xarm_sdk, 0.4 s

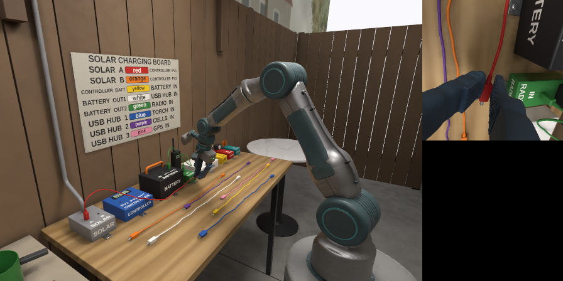R 653 -57 64, 29 -1 -96, 96 -3 29, 11. Base. Camera -73 662 513, 64 -72 -27, -74 -67 0
arm.set_servo_cartesian([653.5, -56.7, 64.2, 163.2, 0.1, 88.0])
arm.set_gripper_position(108)
base.move(0.0, 0.0, 0.0)

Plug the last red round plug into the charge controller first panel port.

arm.set_servo_cartesian([633.8, -20.0, 85.2, 154.1, -8.8, 76.4])
arm.set_gripper_position(0)
base.move(0.0, 0.2, 0.0)
